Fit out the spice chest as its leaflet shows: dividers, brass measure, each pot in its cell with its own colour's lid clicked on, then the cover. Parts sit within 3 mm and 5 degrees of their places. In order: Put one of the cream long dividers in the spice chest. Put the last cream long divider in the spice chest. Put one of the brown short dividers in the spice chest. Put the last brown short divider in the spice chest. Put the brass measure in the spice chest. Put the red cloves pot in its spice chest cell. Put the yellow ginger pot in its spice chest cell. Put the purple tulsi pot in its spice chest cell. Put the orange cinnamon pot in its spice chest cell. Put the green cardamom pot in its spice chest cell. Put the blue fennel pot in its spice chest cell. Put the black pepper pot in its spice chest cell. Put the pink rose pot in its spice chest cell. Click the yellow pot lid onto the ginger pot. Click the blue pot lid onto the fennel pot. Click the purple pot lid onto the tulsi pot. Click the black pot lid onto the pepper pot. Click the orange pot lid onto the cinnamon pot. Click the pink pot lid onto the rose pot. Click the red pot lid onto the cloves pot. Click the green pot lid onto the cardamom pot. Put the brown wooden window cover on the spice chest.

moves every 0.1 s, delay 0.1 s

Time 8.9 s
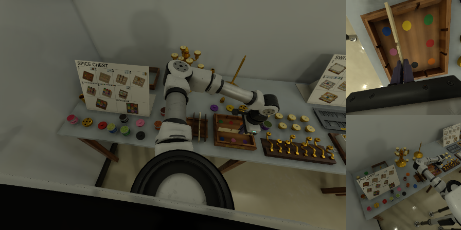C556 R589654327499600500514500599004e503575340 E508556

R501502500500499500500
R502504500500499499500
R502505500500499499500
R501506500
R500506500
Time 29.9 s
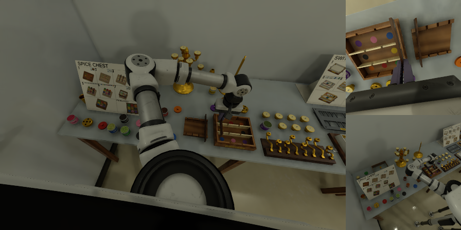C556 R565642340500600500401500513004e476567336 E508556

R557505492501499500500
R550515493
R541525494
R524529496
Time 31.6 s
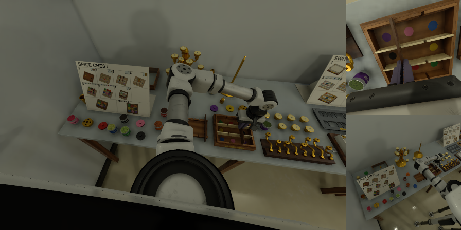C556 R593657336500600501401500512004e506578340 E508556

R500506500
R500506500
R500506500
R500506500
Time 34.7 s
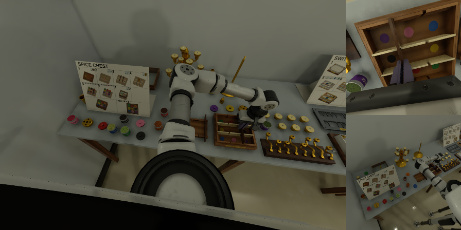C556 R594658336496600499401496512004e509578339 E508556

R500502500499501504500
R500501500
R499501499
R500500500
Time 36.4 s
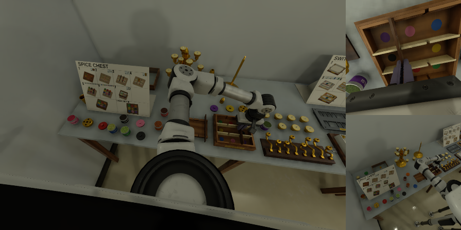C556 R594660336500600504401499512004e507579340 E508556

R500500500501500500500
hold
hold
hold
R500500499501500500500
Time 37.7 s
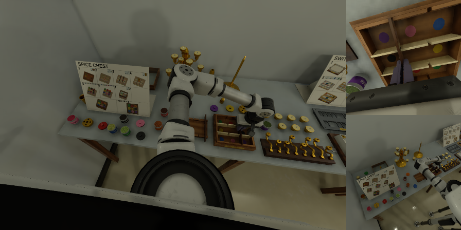C556 R594662336501600509401500512004e507579340 E508556

R500506499
R500506499
R500506499
hold
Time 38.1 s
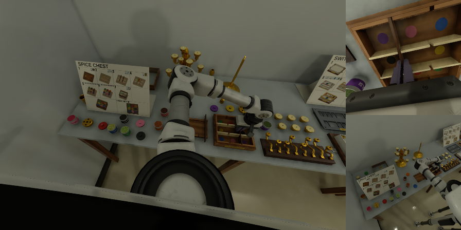C556 R594664336501600509401500512004e508580340 E508556

hold
R500497500500500501500
hold
hold
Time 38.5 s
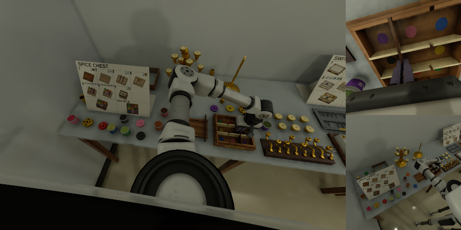C556 R594664336501600510401499512004e508580339 E508556

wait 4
R500501500
hold
hold
hold
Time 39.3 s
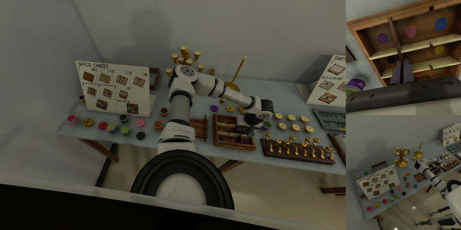C556 R594664336500600510401499512004e508579339 E508556

R500498500500500501500
hold
hold
hold
R500502500500500499518
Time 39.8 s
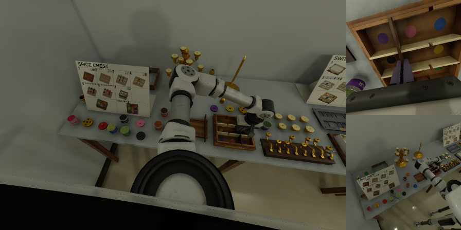C556 R594664336500600510401498513004e509579339 E508556

hold
hold
hold
hold
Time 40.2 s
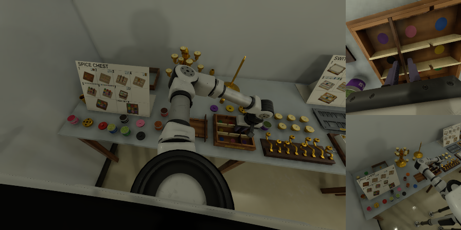C556 R594664336500600510401499513022e508579339 E508556

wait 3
R500497500500500499500
R500495500
hold
hold
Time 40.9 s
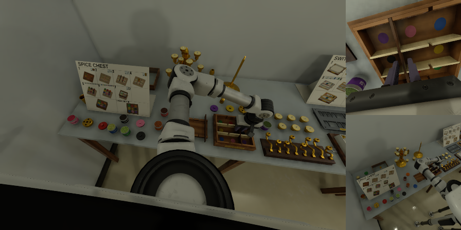C556 R594663336501600510401500513022e508579340 E508556

hold
R500493500
R499485500
R493470502499500500500
R485461502
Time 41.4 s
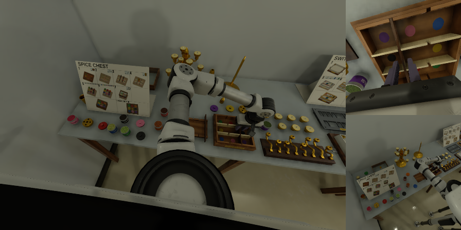C556 R593660336501599510401500513022e507577340 E508556

R469462506498499500500
R455474506497500500500
R446487508496500501500
R443494508496500501500
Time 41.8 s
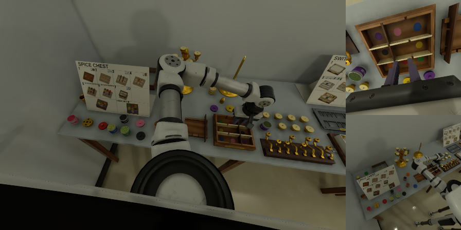C556 R582647337501600507401501512022e494569339 E508556

R442499508497500501500
R443501508497500501500
R448509507497500501500
R455517506497500500500
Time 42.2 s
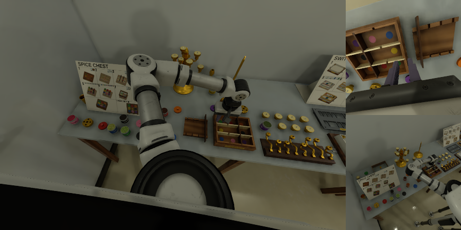C556 R559645340501600503401500512022e472567334 E508556

R471522504498500500500
R487521502
R498514500
hold
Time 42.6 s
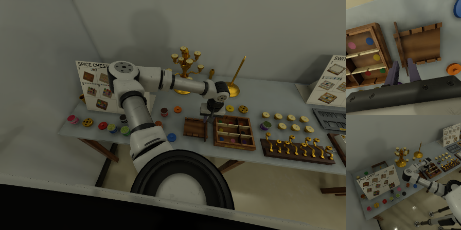C556 R546653342501600500401501512022e461570330 E508556

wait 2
R500500500
hold
R500502500
hold
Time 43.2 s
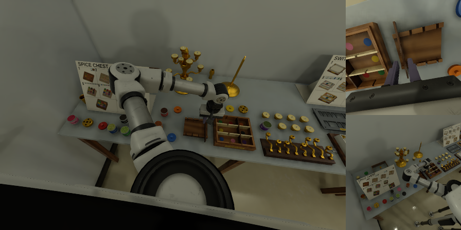C556 R546654342500600500401500512022e461570330 E508556

R500502500
hold
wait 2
R501505500
R501512500
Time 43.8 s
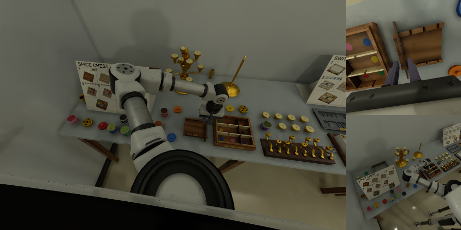C556 R546655342500600500401500512022e461571330 E508556

R501520499
R501524499
R500522500
R500516500
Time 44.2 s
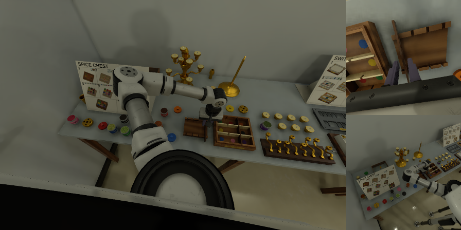C556 R547662342500600500401500512022e462575331 E508556

R500509500500500500500
hold
hold
hold
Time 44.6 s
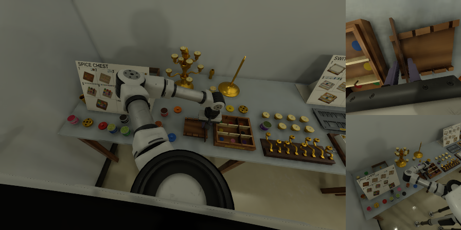C556 R547666342500600500401500512022e463577331 E508556

R500500500500500500478
hold
hold
hold
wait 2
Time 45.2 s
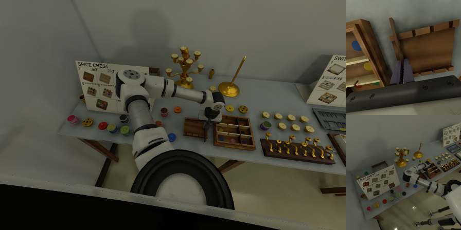C556 R547666342500600500401500512004e463577331 E508556

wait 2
R500490500e498498499
R500479500
R502463500
R507453500
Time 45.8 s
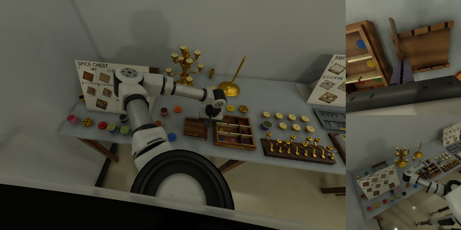C556 R547660342500600500401500512004e462575331 E508556

R522454498
R538463495
R551478493
R556493493
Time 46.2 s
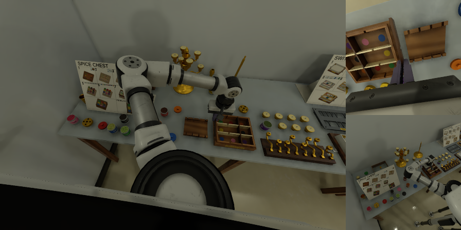C556 R557643341500600500401500512004e468567333 E508556

R552512493501500500500
R543525494
R526529496
R511525498
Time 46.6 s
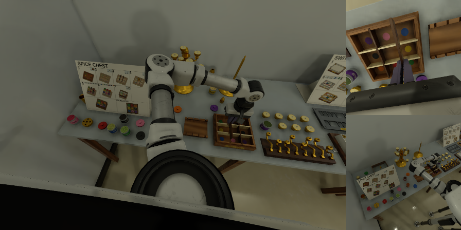C556 R577648338500600501401500512004e488569339 E508556

R502515500
hold
R500501500
hold
hold
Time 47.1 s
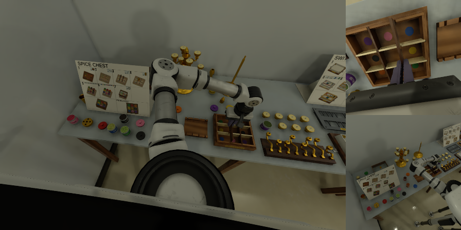C556 R578654338500600501401500512004e491573339 E508556

R499501500
R499503499
R499505499
R500506499
R500507500
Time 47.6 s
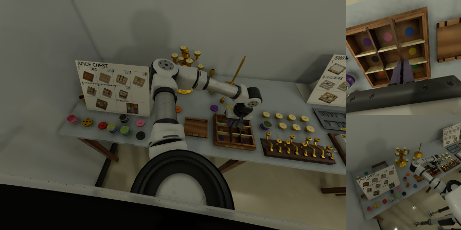C556 R578655338500600501401500512004e491574339 E508556

R500506500
R500506500
R500506500
R500507500
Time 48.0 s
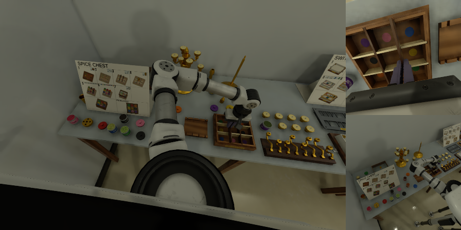C556 R578657338500600501401500512004e491575339 E508556

R500506500
R500506500
R500506500
R500506500
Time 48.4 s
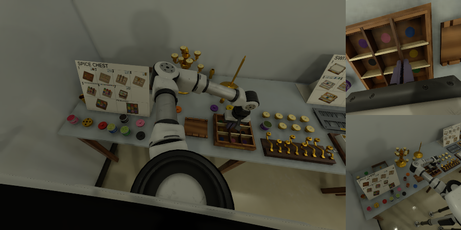C556 R578660338500600501401500512004e492576339 E508556

R500506500
R500506500
R500506500
R500506500
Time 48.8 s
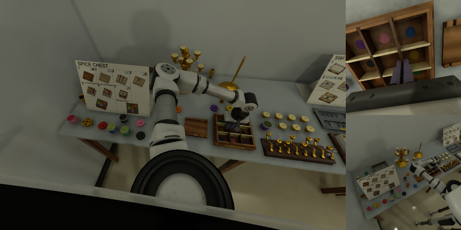C556 R578662338500600501401500512004e492578339 E508556

R500506500
R500504500
hold
hold
